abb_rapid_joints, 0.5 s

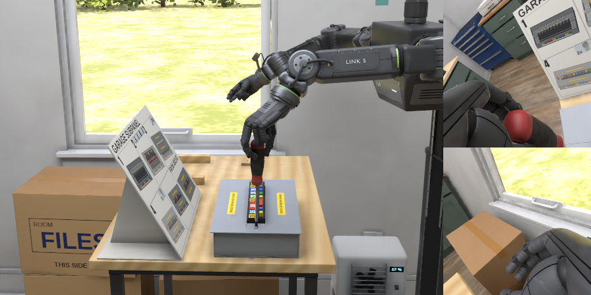R joints 54 87 -69 123 28 -58 156, 519 -400 191, 72 34 -60, 26 -94 -22, 18, tips 13 24 104, 20 54 105, 5 55 105, -8 34 56, -18 33 50. L joints 113 66 -117 83 77 -54 39, 600 452 243, 1 1 -100, -96 -28 -1, 21, tips 13 -23 104, 21 -59 106, 6 -53 105, -8 -36 47, -18 -35 43. Torso joints 751. Base. Camera 861 1698 619, -14 -95 -27, -99 15 -1
T_ROB_R: MoveAbsJ [54.3,86.8,-69.4,122.9,27.6,-58.4,156.0], vmax, fine, tool0;
T_ROB_R: g_MoveTo 17.9;
T_ROB_R: Set_thumb [12.5,24.1,104.2];
T_ROB_R: Set_index [20.0,54.1,105.3];
T_ROB_R: Set_middle [5.1,55.1,105.2];
T_ROB_R: Set_ring [-8.3,33.7,55.7];
T_ROB_R: Set_little [-18.0,32.7,50.2];
T_ROB_L: MoveAbsJ [113.1,66.1,-116.9,83.0,76.9,-54.3,38.7], vmax, fine, tool0;
T_ROB_L: g_MoveTo 20.8;
T_ROB_L: Set_thumb [13.4,-22.6,104.3];
T_ROB_L: Set_index [21.5,-58.9,105.6];
T_ROB_L: Set_middle [5.7,-53.3,104.6];
T_ROB_L: Set_ring [-8.3,-36.3,46.9];
T_ROB_L: Set_little [-18.0,-34.7,42.6];
Set_torso [750.8];
Set_base [0.0,0.0,0.0];

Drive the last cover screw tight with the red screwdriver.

T_ROB_R: MoveAbsJ [54.4,86.7,-69.4,122.8,27.8,-58.5,155.8], vmax, fine, tool0;
T_ROB_R: g_MoveTo 18.0;
T_ROB_R: Set_thumb [12.5,23.9,104.3];
T_ROB_R: Set_index [20.0,53.6,104.8];
T_ROB_R: Set_little [-17.9,32.5,50.1];
T_ROB_L: MoveAbsJ [108.6,65.9,-112.3,73.3,100.1,-50.0,-2.8], vmax, fine, tool0;
T_ROB_L: g_MoveTo 5.9;
T_ROB_L: Set_thumb [16.1,-41.8,98.2];
T_ROB_L: Set_index [18.4,-42.9,100.6];
T_ROB_L: Set_middle [5.5,-48.3,102.8];
T_ROB_L: Set_ring [-8.6,-35.6,46.5];
T_ROB_L: Set_little [-17.4,-34.0,43.4];
Set_base [0.0,0.1,0.0];
